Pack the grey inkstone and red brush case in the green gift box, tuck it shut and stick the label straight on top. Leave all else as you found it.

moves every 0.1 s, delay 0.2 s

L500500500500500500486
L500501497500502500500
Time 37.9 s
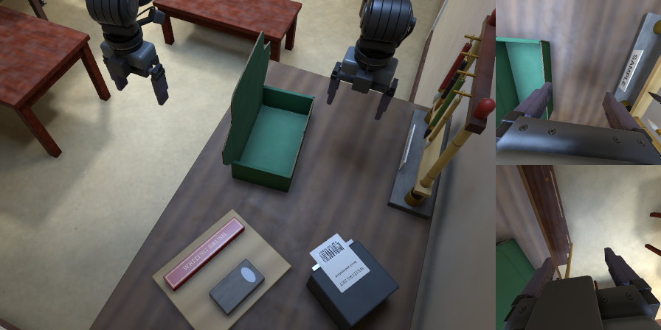C558 R446651390500600500409500542094e468590478 L560653380500600500591500458094e589607465

L500502492500504500500
L500503483499508500500
L500504473498513500500
L500506466498517500500
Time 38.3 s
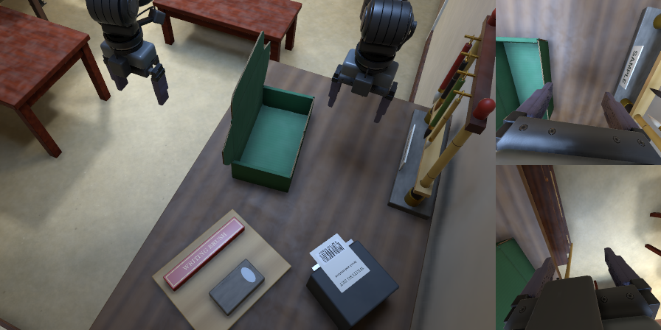C558 R446652390500600500409500542094e468590478 L560654376500600499588500452080e588607462

L500507463499518500500
L500507463498519499500
L499506463498519499500
L500507464498519500500
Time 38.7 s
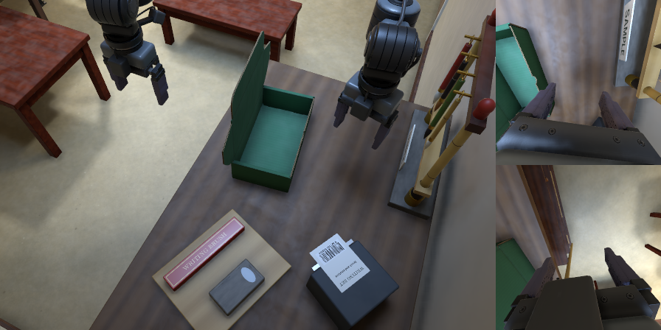C558 R446651390500600500409500542094e468590478 L560657360500600497571498430080e585603449

L500507463498518500500
L500507464498518500500
L500506465498517500500
L500504472498514500500
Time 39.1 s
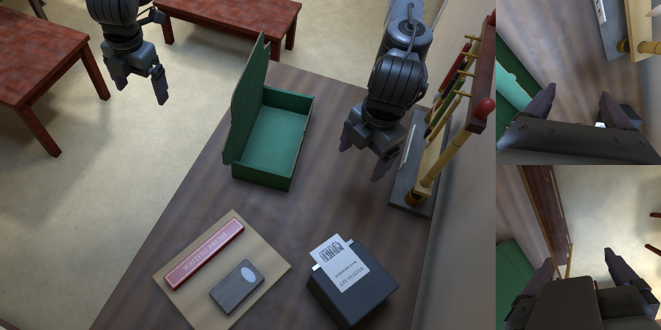C558 R446652390500600500409500542094e468590478 L560660344499600495549496413080e583596434

L500503482499510500500
L500502491499505500500
hold
L500500500500500500500
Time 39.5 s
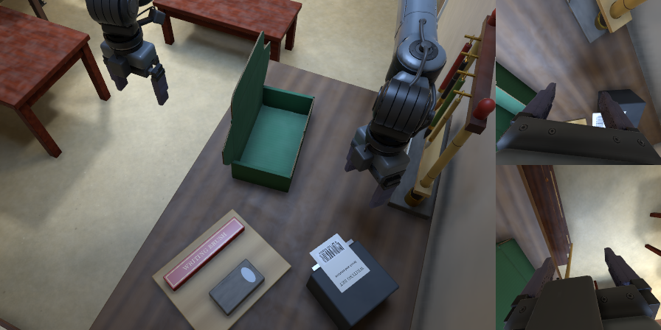C558 R446651390500600500409500542094e468590478 L560662335498600494535495406080e583590425

hold
hold
B502500496
B505501486
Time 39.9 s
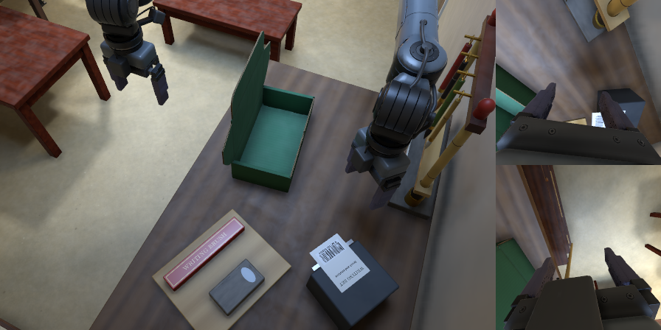C558 R446651390500600500409500542094e468590478 L560662335498600494534495406080e583589424

B510502472
B516503459
B521503447
B524503438
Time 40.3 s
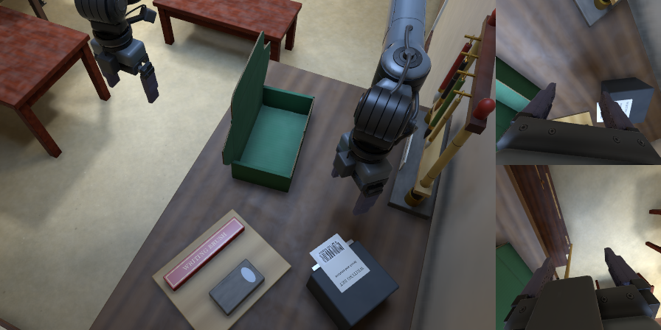C558 R439652393500600500412500547094e466590479 L549662332498600494529495404080e579590421

B526504432
B528504428
L500500500 B528504427
B527504428
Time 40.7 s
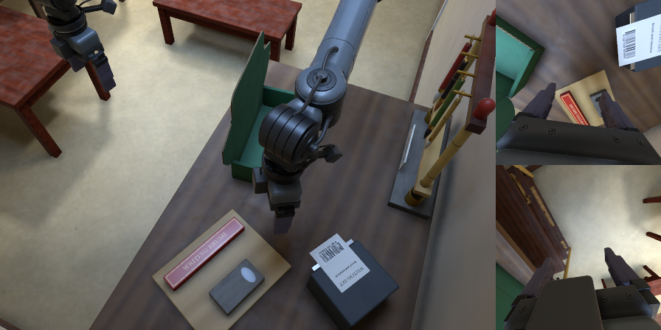C558 R411652406500600500425500566094e456590485 L504662322497600494507495400080e552589401

B526503433
B523503440
B519503450
B514502462
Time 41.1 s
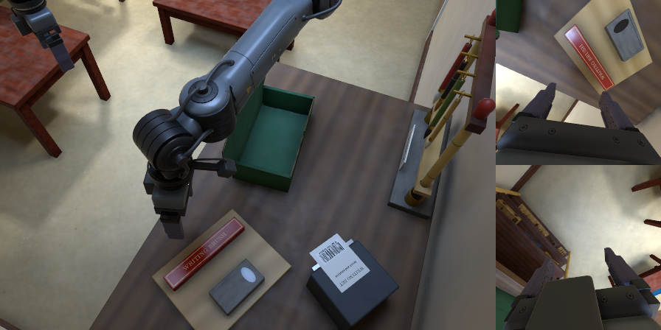C558 R390651422500600500438500578094e450590490 L466662322496600495489495401080e531589392

B509501475
B504501489
hold
hold
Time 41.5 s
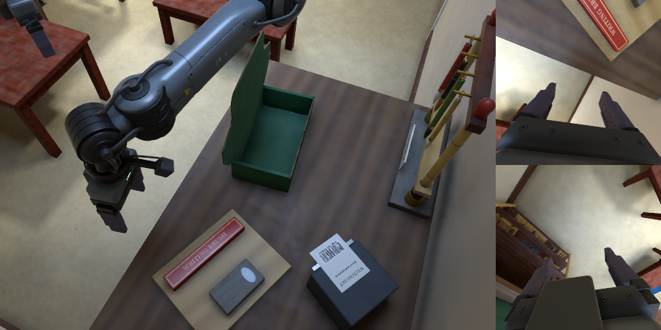C558 R379651433500600500447500585094e446590495 L445662326495600496478495403080e513589388

hold
hold
hold
hold
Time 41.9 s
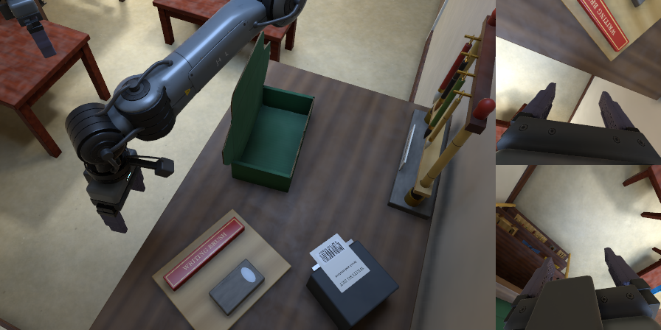C558 R380651433500600500446500584094e446590495 L446662326495600495478495402080e514589388

L503502498500504500500
L507504496499509500500
L511506494498514500500
L514507493498517500500
L515508492498518500500
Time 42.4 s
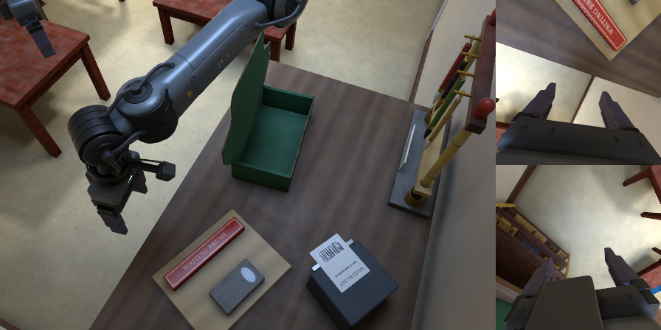C558 R380651433500600500446500584094e446590495 L448663324495600495470494405080e516590387

L515508492498519500500
L515507491498519500500
L515506491497518500500
L516506492497518500500
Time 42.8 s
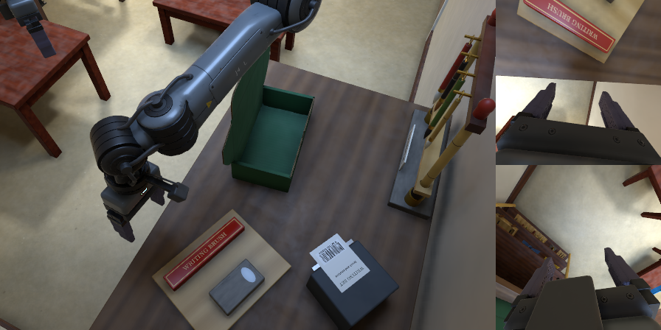C558 R380651433500600500446500584094e446590495 L454666321493600493444491418080e521590384

L516507493498519500500
L515506491498519500500
L515505491497519499500
L516505491497518499500
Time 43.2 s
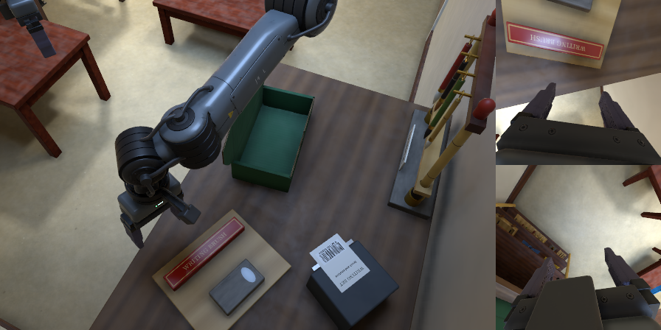C558 R380652433500600500446500584094e446590495 L461669317491599492423488437080e527590380

L516505492497518499500
L515504491497518500500
L515504491497519500500
L516504491497519499500
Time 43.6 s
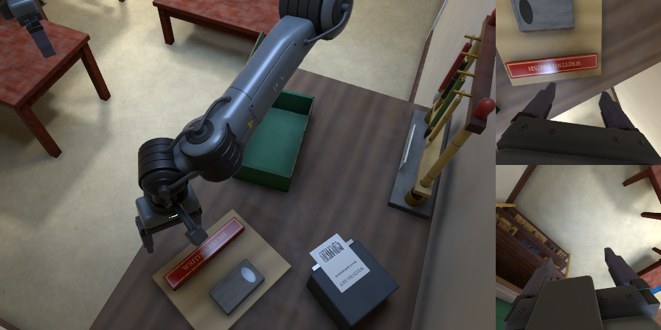C558 R380652433500600500446500584094e446590495 L468671313490599489409486462080e532589377

L516504492497518499500
L516504492497518499500
L516504492497518499500
L516503491497518499500e511497495
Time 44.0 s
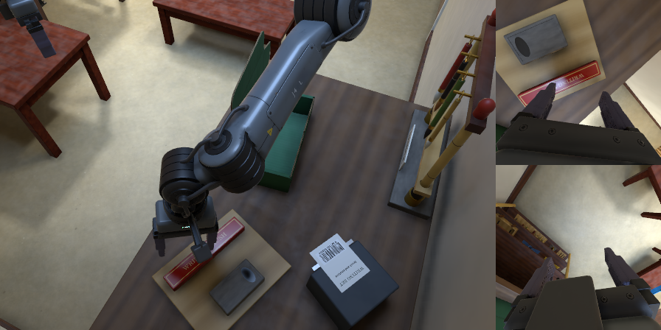C558 R380651433500600500446500584094e446590495 L475673309488598488401486490080e538587373

L516502491496518499500
L516502491496518499500
L516501491496519498500
L516500491496518498500
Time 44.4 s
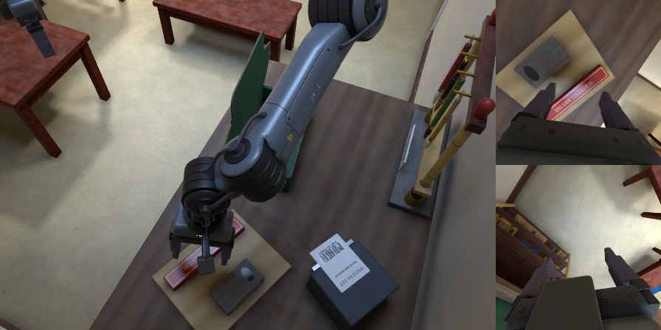C558 R380651433500600500446500584094e446590495 L482674305486598486402488518080e543586370

L516500491497518498500
L516500492497518499500
L516498490496518499500
L517498491495518498500
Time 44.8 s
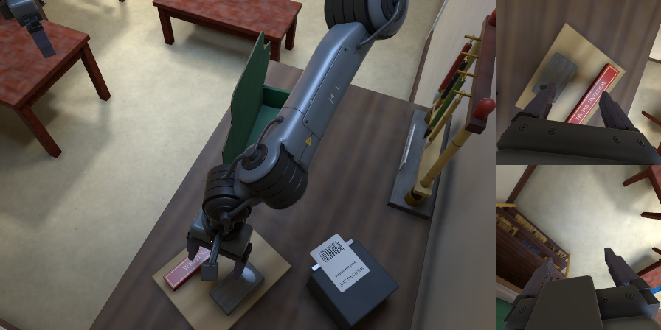C558 R380652433500600500446500584094e446590495 L489674301484598485411493545080e548582367

L516498492496518498500
L513499493497514499500
L510499494498510499500
L505500498499506499500
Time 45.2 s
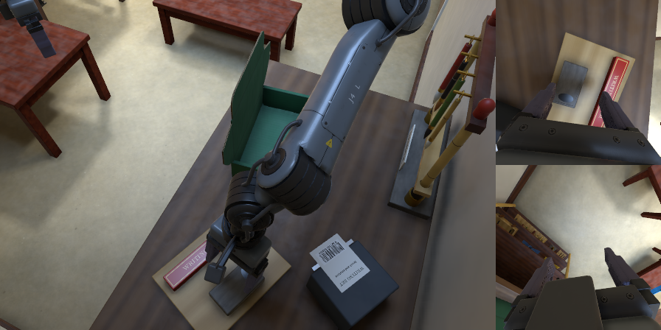C558 R380652433500600500446500584094e446590495 L496674297482597484427498568080e553580364

hold
hold
hold
L500504499
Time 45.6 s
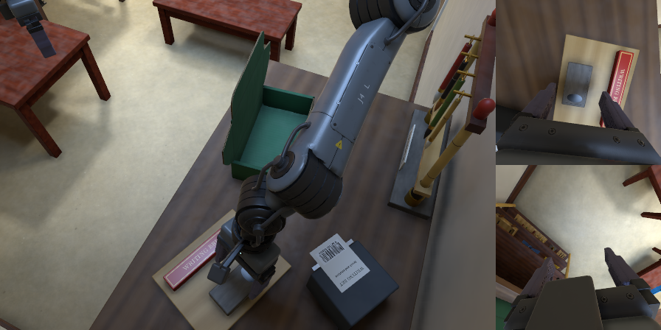C558 R380651433500600500446500584094e446590495 L498674296482597483432500573080e554579363

L499510497
L498517497500501500500
L498522497
L499521498499501500500
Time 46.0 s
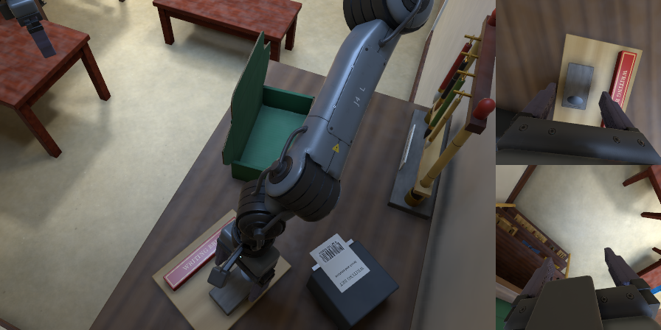C558 R380652433500600500446500584094e446590495 L497678295482597484432500573080e549579363

L500517499499501500470
L501513499500500500500
L499509499
L499505500
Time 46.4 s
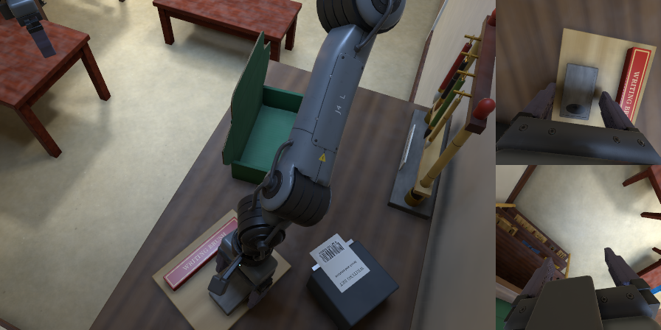C558 R380652433500600500446500584094e446590495 L497686295482597483433500574077e540578363

hold
hold
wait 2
L501495500
L501488500
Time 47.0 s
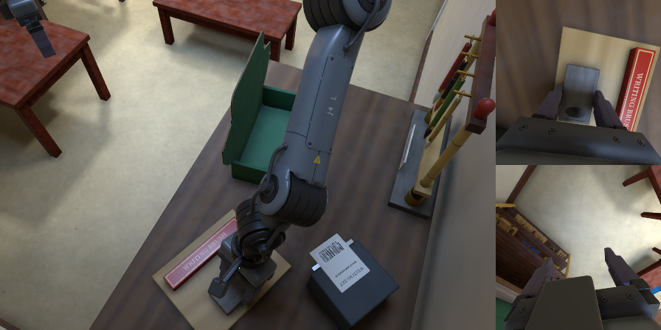C558 R380651433500600500446500584094e446590495 L497687295481597483433500574056e537577363

L501477499
L500469502e535504502
L503471514500496500500
L506477529500492500500
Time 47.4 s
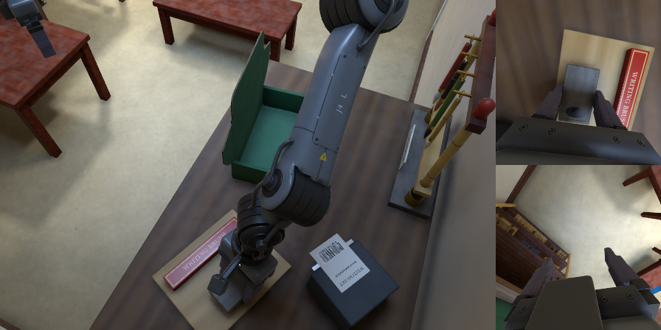C558 R380651433500600500446500584094e446590495 L497680295482597483433500574056e549579363

L509483541501490500500
L511486547501488500500
L512490551500487500500e539510526
L513492553500487500500e535510529
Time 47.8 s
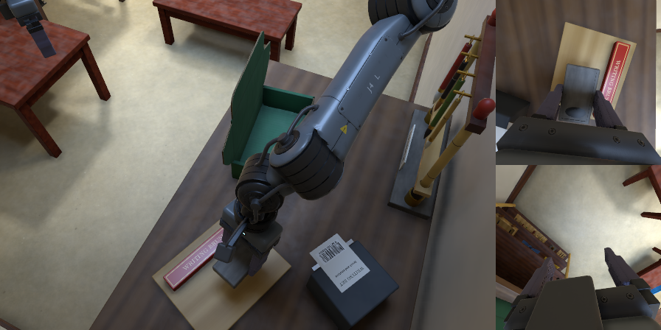C558 R380652433500600500446500584094e446590495 L501670309485597481424500565056e569583370

L513493554501488501500e531508529
L513493553500488501500e528507529
L513495552500487500500e525507530
L513497553500488500500e523506531
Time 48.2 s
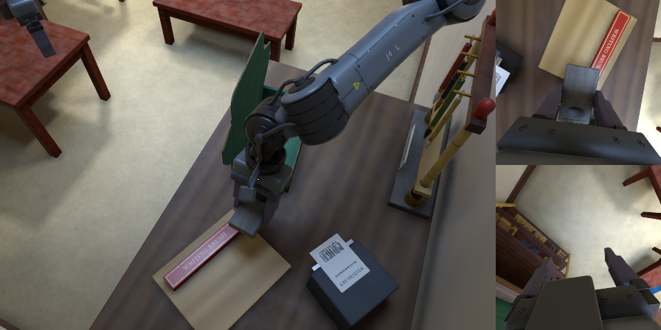C558 R380651433500600500446500584094e446590495 L507667332488597479413500549056e584587383

L514498553500491500500e524502531
L515500553500493500500
L513501547
L511502538
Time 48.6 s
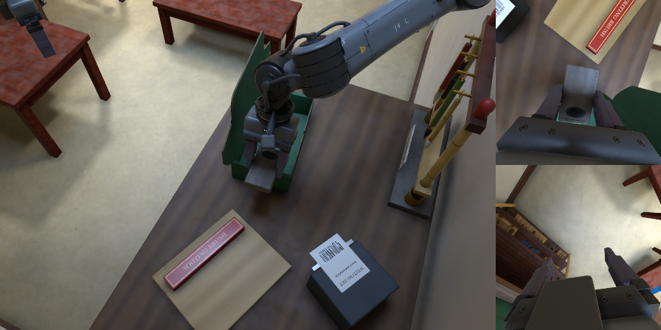C558 R380651433500600500446500584094e446590495 L514665355492597477406500534056e595587396

L507501523500500500500
L503500509
hold
hold
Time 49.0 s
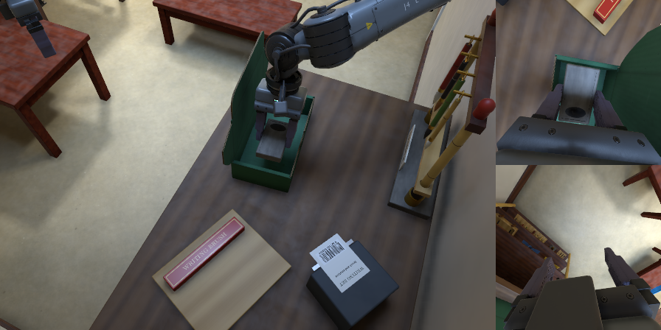C558 R380652433500600500446500584094e446590495 L518666369492597476405500532056e601584399

L499500500
L497505501501500501500
L495511501501500502500
L493519501501500503500
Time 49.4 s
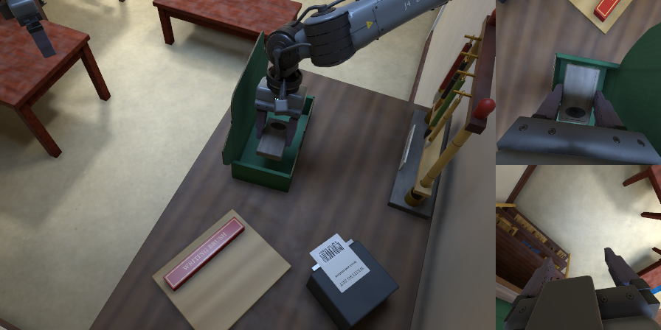C558 R380652433500600500446500584094e446590495 L518666369492597477405500532056e601584399

L491525503501500505500e497500495
L491527503501500505500e495503498
L492526503501500504500
L492521502501500504500
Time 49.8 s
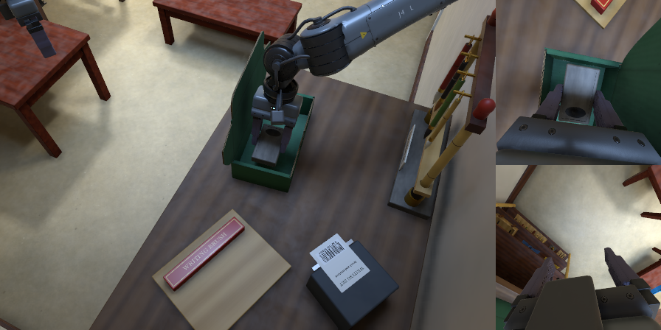C558 R380652433500600500446500584094e446590495 L514676370487597479405494532056e599585397

L493517502500500503510
L496514502500500502506
L497511501501500502500
hold
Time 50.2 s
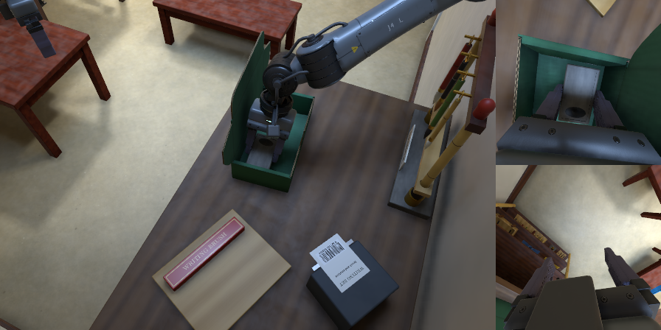C558 R380651433500600500446500584094e446590495 L511684371483596480406490532056e597586397

L500502501
hold
hold
hold
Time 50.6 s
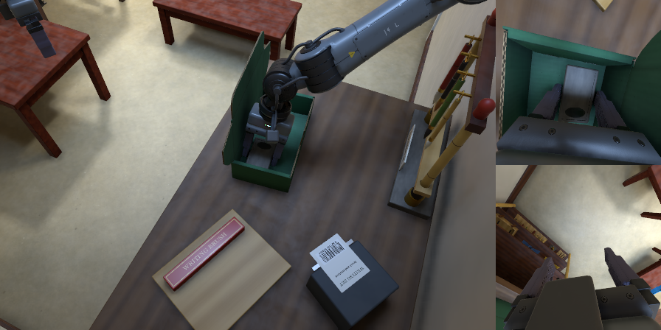C558 R380652433500600500446500584094e446590495 L510687371481596480406488532062e596587397

hold
L501495500
L503489499499500499500
L505479498499500498500
L506470497499500497500e510492501
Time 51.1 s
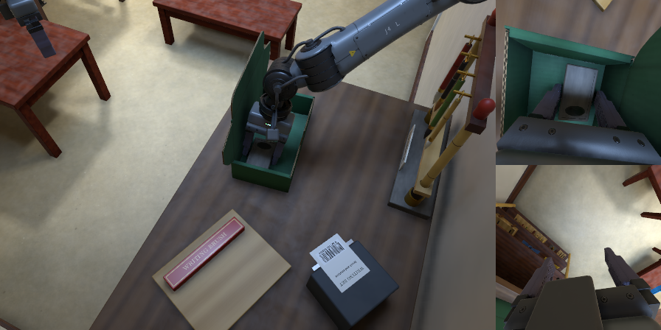C558 R380651433500600500446500584094e446590495 L511685371482596480406489532062e597586397

L508464497499500497500e511493503
L508464496499501497500e508495503
L509472483500504496500e501498497
L508483469501506496496
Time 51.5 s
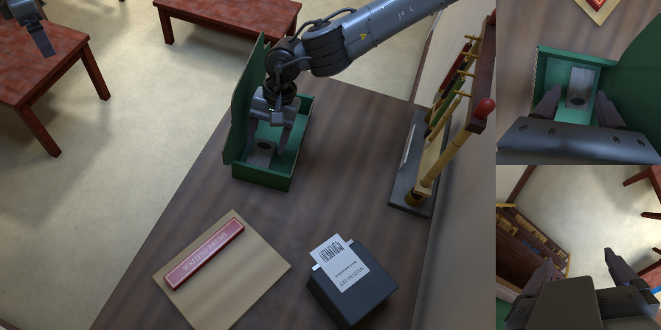C558 R380652433500600500446500584094e446590495 L514671370485597478406493532062e601583397

L501493458502509496500
L492500454503511496500
L484503453503511496500
L481504454502511497500e463505471
